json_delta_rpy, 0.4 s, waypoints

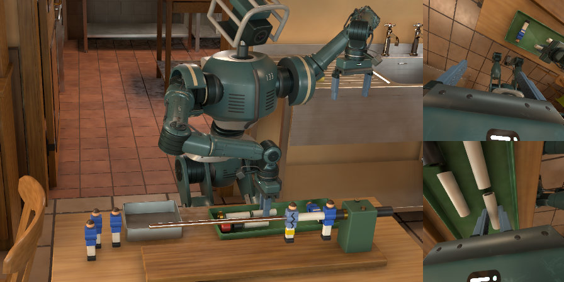R 390 -73 20, 1 0 -100, -99 16 -1, 21. L 345 234 371, 0 0 -100, 0 -100 0, 110. Base. Camera 1870 -972 984, -83 39 -39, 41 91 5

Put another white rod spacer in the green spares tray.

{"right": {"position": {"x": 0.0, "y": 0.2, "z": 0.0}, "grip": 0.31}, "left": {"position": {"x": 0.0, "y": -0.1, "z": 0.2}}, "base": {"forward": 0.0, "left": -0.1, "turn_left": 0.0}}
